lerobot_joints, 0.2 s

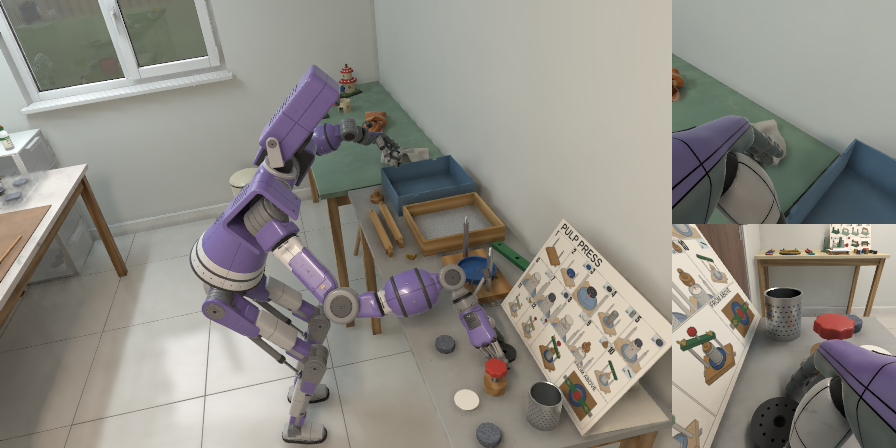R joints 71 32 -22 74 -4 -82 112, 668 -435 14, 55 -3 -84, -7 -100 0, 50, tips 16 2 125, 15 92 125, 6 43 74, -10 40 67. L joints -5 60 49 120 43 -66 92, 455 519 142, 60 -22 -77, -34 -94 0, 96, tips 15 12 123, 21 -106 124, 4 -106 125, -13 -107 122. Torso joints 354. Base. Camera 396 -1320 998, -10 84 -54, 99 4 -12
{"right_j1.pos": 70.9, "right_j2.pos": 32.0, "right_j3.pos": -21.7, "right_j4.pos": 73.5, "right_j5.pos": -4.3, "right_j6.pos": -82.4, "right_j7.pos": 111.7, "right_grip.pos": 52, "right_thumb_x.pos": 15.8, "right_thumb_y.pos": 2.4, "right_thumb_z.pos": 124.7, "right_index_x.pos": 14.6, "right_index_y.pos": 91.7, "right_index_z.pos": 125.4, "right_middle_x.pos": 6.1, "right_middle_y.pos": 43.4, "right_middle_z.pos": 74.4, "right_ring_x.pos": -9.7, "right_ring_y.pos": 40.3, "right_ring_z.pos": 66.5, "left_j1.pos": -4.9, "left_j2.pos": 60.4, "left_j3.pos": 49.3, "left_j4.pos": 120.3, "left_j5.pos": 42.5, "left_j6.pos": -66.0, "left_j7.pos": 92.3, "left_grip.pos": 100, "left_thumb_x.pos": 15.1, "left_thumb_y.pos": 12.0, "left_thumb_z.pos": 123.1, "left_index_x.pos": 21.1, "left_index_y.pos": -105.7, "left_index_z.pos": 124.2, "left_middle_x.pos": 4.0, "left_middle_y.pos": -106.2, "left_middle_z.pos": 125.3, "left_ring_x.pos": -12.5, "left_ring_y.pos": -106.9, "left_ring_z.pos": 121.6, "t1.pos": 353.6, "forward.pos": 0.0, "left.pos": 0.0, "turn_left.pos": 0.0}

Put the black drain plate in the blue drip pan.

{"right_j1.pos": 70.9, "right_j2.pos": 32.0, "right_j3.pos": -21.7, "right_j4.pos": 73.4, "right_j5.pos": -4.3, "right_j6.pos": -82.3, "right_j7.pos": 111.7, "right_grip.pos": 46, "right_thumb_x.pos": 14.7, "right_thumb_y.pos": 6.4, "right_thumb_z.pos": 124.7, "right_index_x.pos": 14.6, "right_index_y.pos": 86.7, "right_index_z.pos": 125.4, "right_middle_x.pos": 6.1, "right_middle_y.pos": 43.4, "right_middle_z.pos": 74.5, "right_ring_x.pos": -9.7, "right_ring_y.pos": 40.3, "right_ring_z.pos": 66.6, "left_j1.pos": -4.9, "left_j2.pos": 60.4, "left_j3.pos": 49.3, "left_j4.pos": 120.3, "left_j5.pos": 42.5, "left_j6.pos": -66.0, "left_j7.pos": 92.4, "left_grip.pos": 100, "left_thumb_x.pos": 15.0, "left_thumb_y.pos": 12.0, "left_thumb_z.pos": 123.1, "left_index_x.pos": 21.1, "left_index_y.pos": -105.6, "left_index_z.pos": 124.2, "left_middle_x.pos": 3.9, "left_middle_y.pos": -106.2, "left_middle_z.pos": 125.3, "left_ring_x.pos": -12.6, "left_ring_y.pos": -106.9, "left_ring_z.pos": 121.5, "t1.pos": 353.6, "forward.pos": 0.0, "left.pos": 0.0, "turn_left.pos": 0.0}
